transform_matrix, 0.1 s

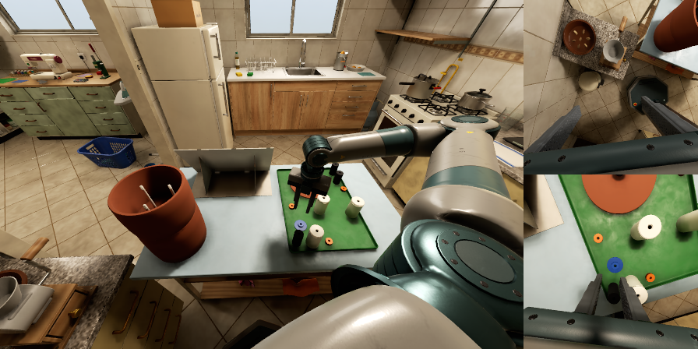R 389 -381 142, 0 1 -100, -83 -56 0, 36. L 365 482 501, 0 0 -100, 0 -100 0, 128. Base. Head -31 43. Camera 123 -43 689, 63 -37 -68, -51 -86 0
right matrix: 0.560 -0.829 -0.002 0.389 -0.829 -0.560 0.006 -0.381 -0.006 -0.002 -1.000 0.142; gripper: 0.036
left matrix: 1.000 0.001 0.000 0.365 0.001 -1.000 -0.002 0.482 0.000 0.002 -1.000 0.501; gripper: 0.128
base: 0.000 0.000 0.000
head: -0.537 0.752

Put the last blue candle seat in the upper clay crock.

right matrix: 0.561 -0.828 -0.001 0.381 -0.828 -0.561 0.000 -0.396 0.000 0.001 -1.000 0.077
left matrix: 1.000 0.002 -0.001 0.366 0.002 -1.000 0.000 0.482 -0.001 0.000 -1.000 0.501
